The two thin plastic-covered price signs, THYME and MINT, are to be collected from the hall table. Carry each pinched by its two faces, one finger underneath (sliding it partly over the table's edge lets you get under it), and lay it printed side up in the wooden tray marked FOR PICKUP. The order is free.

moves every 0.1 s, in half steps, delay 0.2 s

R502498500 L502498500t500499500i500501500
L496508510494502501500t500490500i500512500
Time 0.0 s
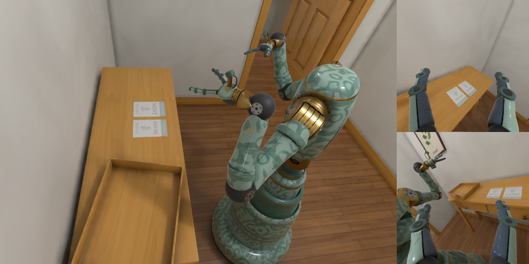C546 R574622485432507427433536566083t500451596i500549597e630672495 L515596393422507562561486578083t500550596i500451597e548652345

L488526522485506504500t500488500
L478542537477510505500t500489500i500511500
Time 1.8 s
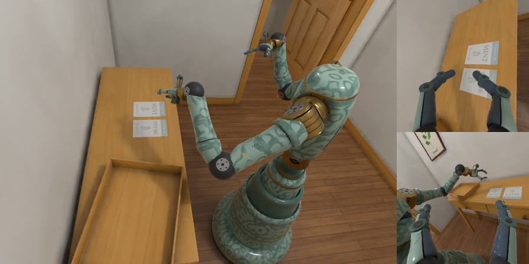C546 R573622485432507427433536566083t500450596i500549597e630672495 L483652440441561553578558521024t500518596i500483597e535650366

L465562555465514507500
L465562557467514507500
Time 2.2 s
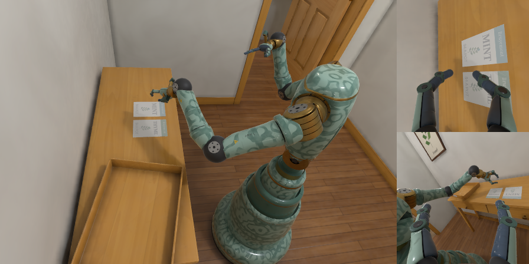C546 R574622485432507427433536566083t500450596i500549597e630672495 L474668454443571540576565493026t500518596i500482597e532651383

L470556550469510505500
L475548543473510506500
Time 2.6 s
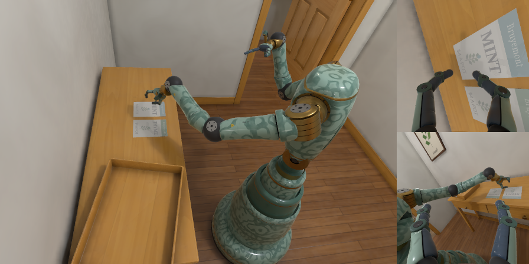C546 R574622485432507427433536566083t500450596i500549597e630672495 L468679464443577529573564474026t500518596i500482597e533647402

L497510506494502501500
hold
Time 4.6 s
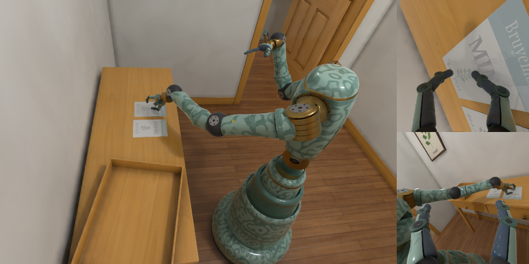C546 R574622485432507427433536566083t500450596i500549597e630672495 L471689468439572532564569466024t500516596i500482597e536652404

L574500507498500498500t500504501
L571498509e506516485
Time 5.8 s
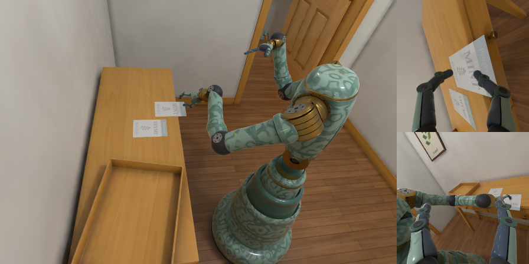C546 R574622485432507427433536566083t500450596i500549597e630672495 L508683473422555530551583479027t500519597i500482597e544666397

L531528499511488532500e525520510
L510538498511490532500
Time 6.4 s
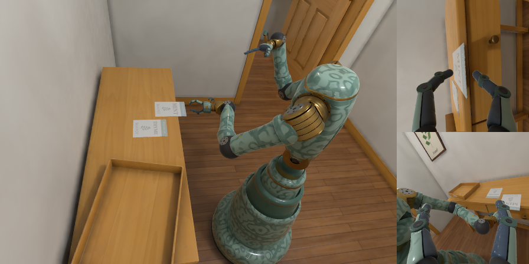C546 R574622485432507427433536566083t500450596i500549597e630672495 L515692473407525525525597493026t500519596i500482597e552672400

hold
hold
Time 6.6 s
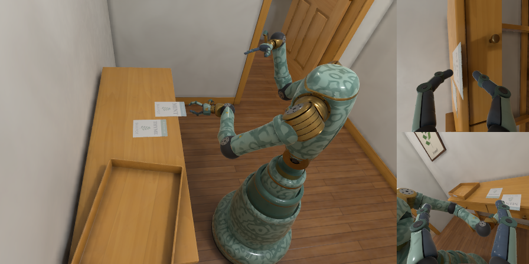C546 R574622485432507427433536566083t500450596i500549597e630672495 L514693473406524525523597493026t500519596i500482597e552672400

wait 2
L498498500
hold
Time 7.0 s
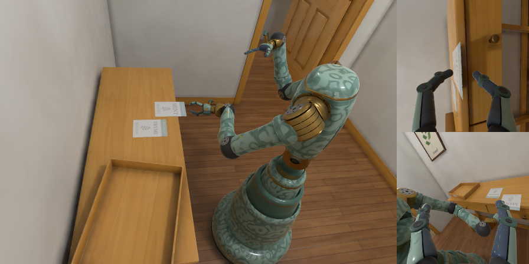C546 R574622485432507427433536566083t500450596i500549597e630672495 L514693473406524525523597493026t500519596i500482597e552672400

hold
hold
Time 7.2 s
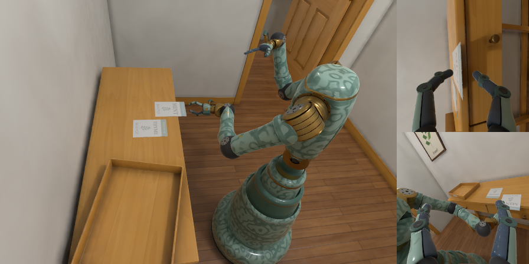C546 R574622485432507427433536566083t500450596i500549597e630672495 L514693473406524525523597493026t500519596i500482597e552672400

L490498496503500507500t500495500i500505500
L481500495506500515500
L475502492507502523500t500499500i500501500
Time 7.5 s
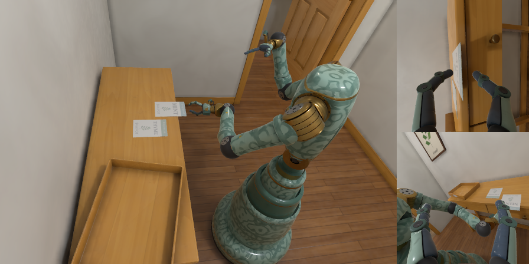C546 R574622485432507427433536566083t500450596i500549597e630672495 L514693473406524526523597494026t500519596i500482597e552672400

L471502491506502527500t500495499i500508498
L473502494507500523500t500499500i500501500
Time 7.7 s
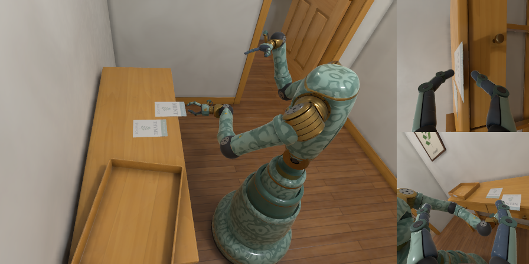C546 R574622485432507427433536566083t500450596i500549597e630672495 L511693473405516526516599496018t500515596i500485597e552672400

L481500495505500517500t500494499i500508498
L490500496503500509500t500501501i500498501
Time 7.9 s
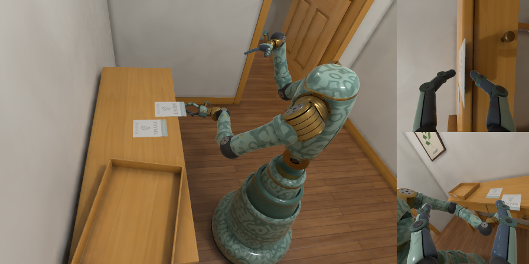C546 R574622485432507427433536566083t500450596i500549597e630672495 L508693472404506527506600498015t500514596i500487596e551672400

Li500498501
L500498498
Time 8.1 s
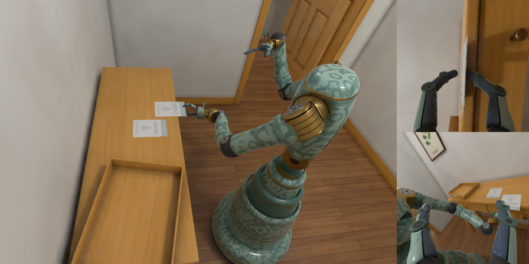C546 R574622485432507427433536566083t500450596i500549597e630672495 L506693472404500527500600500011t500511596i500490596e551672401

Lt500495500i500504501
Li500505500
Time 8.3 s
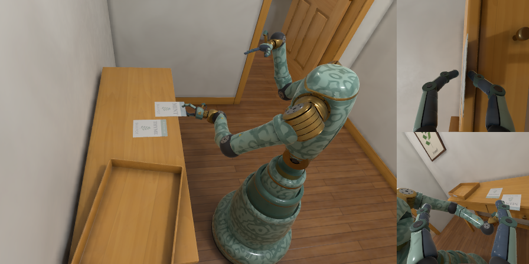C546 R574622485432507427433536566083t500450596i500549597e630672495 L506693472404500527500600500014t500513597i500488596e551672401

Lt500494500
Lt500494500i500506500
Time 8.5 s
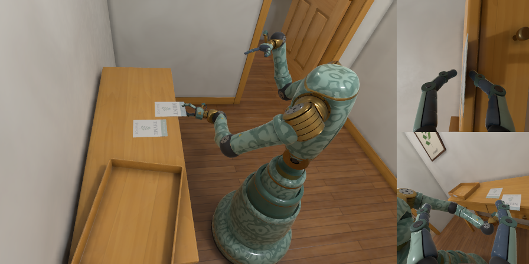C546 R574622485432507427433536566083t500450596i500549597e630672495 L506693472404500527500600500012t500511597i500489597e551672401

Lt500495500i500505500
Lt500495500i500505500
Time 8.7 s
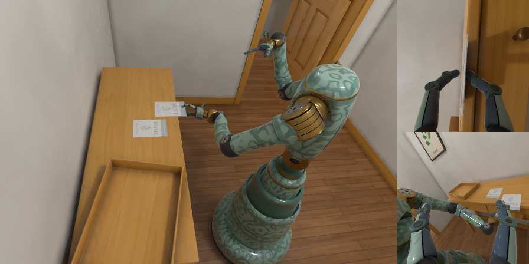C546 R574622485432507427433536566083t500450596i500549597e630672495 L506693472404500527500600500005t500508597i500492597e551672401

Lt500497499i500504498
Lt500493496i500511494
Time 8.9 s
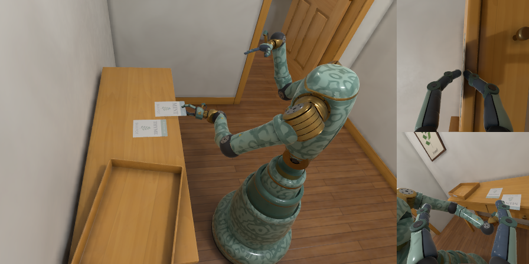C546 R574622485432507427433536566083t500450596i500549597e630672495 L506693472404500527500600500000t500505597i500494597e551672401

Lt500488493i500518489
Lt500487492i500520488
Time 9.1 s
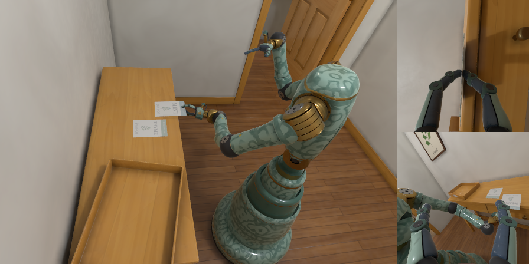C546 R574622485432507427433536566083t500450596i500549597e630672495 L506693472404500527500600500000t500503596i500495597e551672401

Lt500487492
L500494498
L501478494
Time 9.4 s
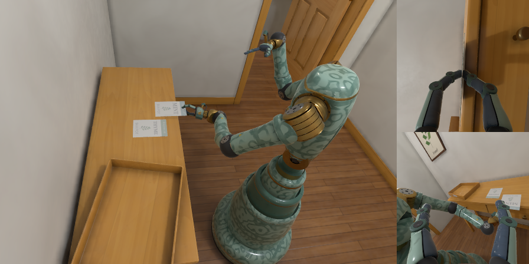C546 R574622485432507427433536566083t500450596i500549597e630672495 L506693472404500527500600500000t500503596i500496596e551672401

L503456492
L504434490e474484482
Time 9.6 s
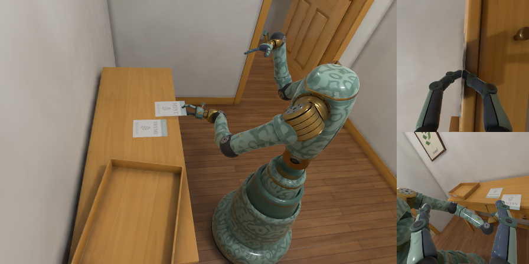C546 R574622485432507427433536566083t500450596i500549597e630672495 L506691472404500527500600500000t500503596i500496596e551671400

L502422488
L502432488
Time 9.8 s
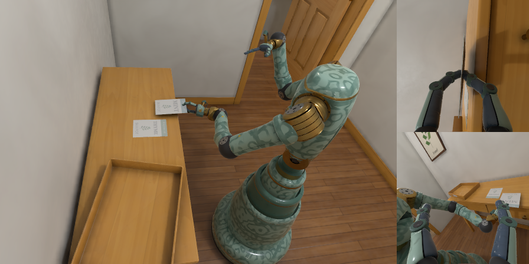C546 R574622485432507427433536566083t500450596i500549597e630672495 L506682471404500527500600500000t500503596i500496596e548670398

L501448492
L501470496
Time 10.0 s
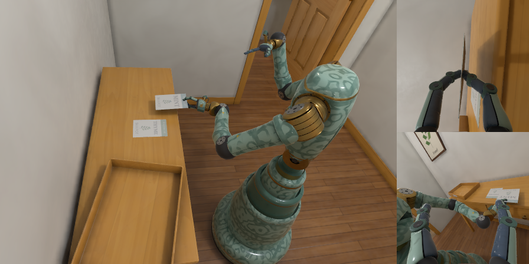C546 R574622485432507427433536566083t500450596i500549597e630672495 L506677470404500527500600500000t500503596i500496596e546668395

hold
hold
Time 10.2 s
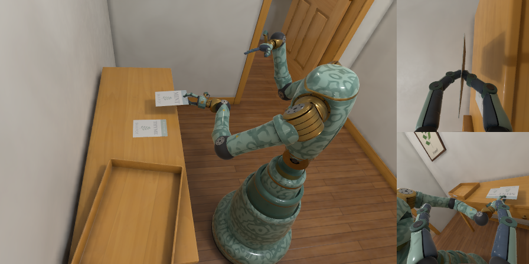C546 R574622485432507427433536566083t500450596i500549597e630672495 L506674469404500527500600500000t500503596i500496596e545668395

hold
L492494474502492500500
L482488449502482500500
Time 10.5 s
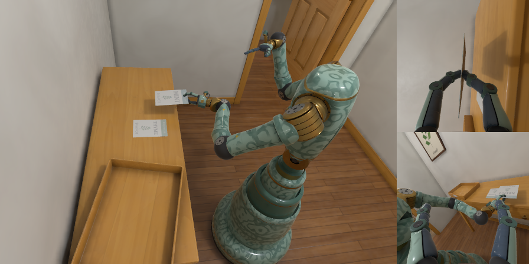C546 R574622485432507427433536566083t500450596i500549597e630672495 L506674469404500527500600500000t500503596i500496596e545668395

L473482425502474500500e489494466
L467480412502468498500e486490459
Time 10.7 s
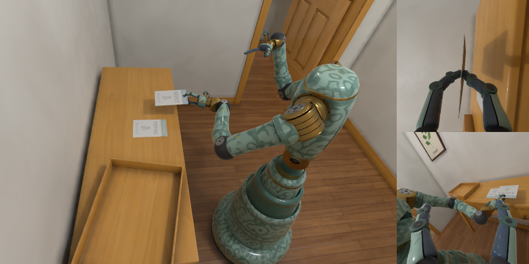C546 R574622485432507427433536566083t500450596i500549597e630672495 L505673466403500523500600500000t500503596i500496596e545668392

L464480405502466498500e488490458
L464480405502466498500e492490458
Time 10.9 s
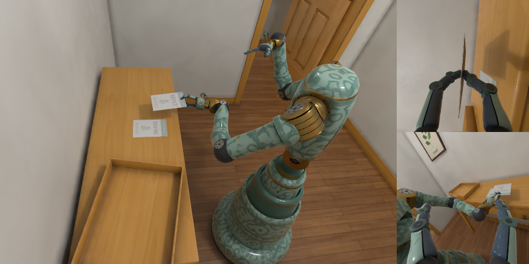C546 R574622485432507427433536566083t500450596i500549597e630672495 L500670455400501509501600501000t500503596i500496596e543667387

L464482405503466496500e492488458
L464486403505466497500e494488459
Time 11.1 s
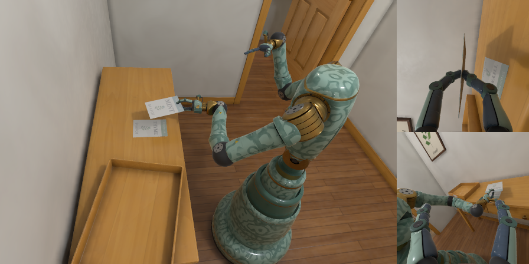C546 R574622485432507427433536566083t500450596i500549597e630672495 L496668444400501496501600502000t500503596i500496596e542665382

L462492403507466497500e496488461
L462494403507464495500e496486463
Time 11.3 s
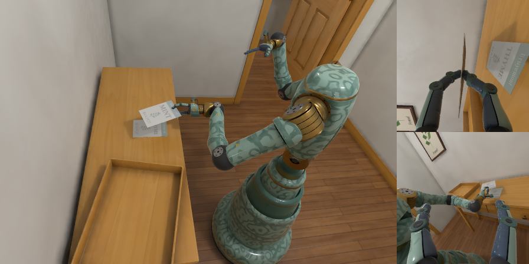C546 R574622485432507427433536566083t500450596i500549597e630672495 L493667436401503487502600503000t500503596i500496596e542664378

L462498403507464495500
L462498405507466495500
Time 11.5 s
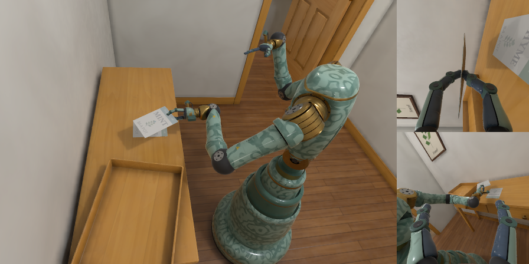C546 R574622485432507427433536566083t500450596i500549597e630672495 L489667425403504474503600506000t500503596i500496596e541663373

L462500405507466495500
L462498403507466495500
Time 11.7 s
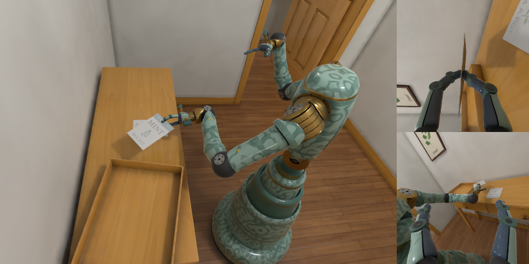C546 R574622485432507427433536566083t500450596i500549597e630672495 L485667415408507462504600509000t500502596i500496596e541661369

L464498403507466495500e496482475
L464498405507466495500e493480479
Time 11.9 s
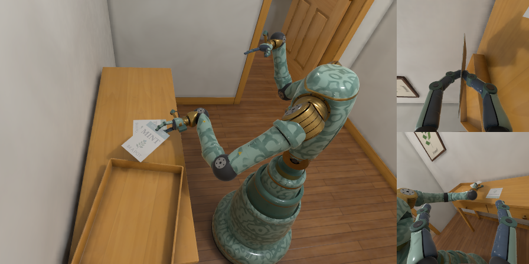C546 R574622485432507427433536566083t500450596i500549597e630672495 L481667404414510451504599512000t500502596i500496596e541660366

L462498405507466497500e494482485
L462500405507466497500e493484491
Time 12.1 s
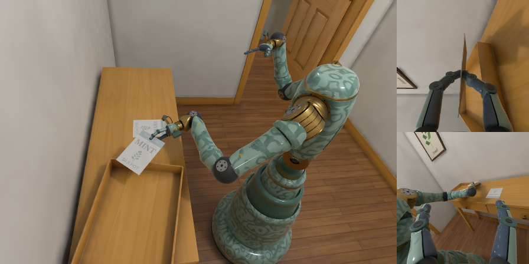C546 R574622485432507427433536566083t500450596i500549597e630672495 L477667393421513440505599515000t500502596i500496596e541658363

L462500403509466495500
L464498405509466495500
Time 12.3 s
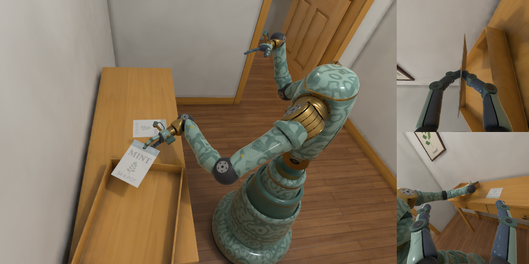C546 R574622485432507427433536566083t500450596i500549597e630672495 L472667383429516431504598518000t500502596i500496596e540656361

L465506410511470494500
L469516416515474494500
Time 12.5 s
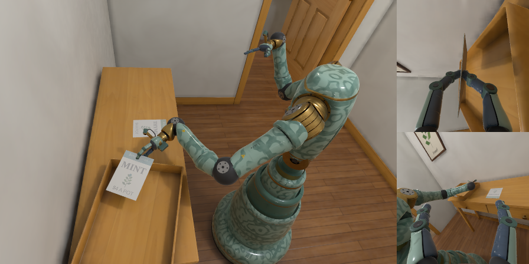C546 R573622485432507427433536566083t500450596i500549597e630672495 L468667372439519423503597522000t500502596i500496596e539654361

L476530434525482496500
L483542455533492497500
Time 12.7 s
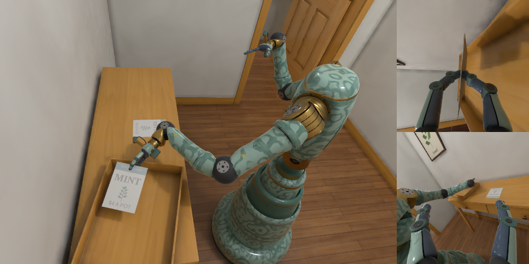C546 R573622485432507427433536566083t500450596i500549597e630672495 L464669362449524418503596527000t500502596i500496596e538653362

L493544479535498497500
L498540498535500497500
